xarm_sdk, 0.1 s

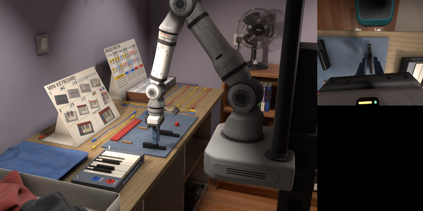R 426 -60 49, 0 0 -100, -7 100 0, 20. Base. Camera -66 1389 718, 30 -90 -32, -95 -32 0
arm.set_servo_cartesian([426.3, -59.6, 48.8, -179.8, 0.2, -176.2])
arm.set_gripper_position(157)
base.move(0.0, 0.0, 0.0)

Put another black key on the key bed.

arm.set_servo_cartesian([426.7, -59.8, 38.0, -179.8, 0.2, -176.6])
base.move(0.3, 0.0, 0.0)
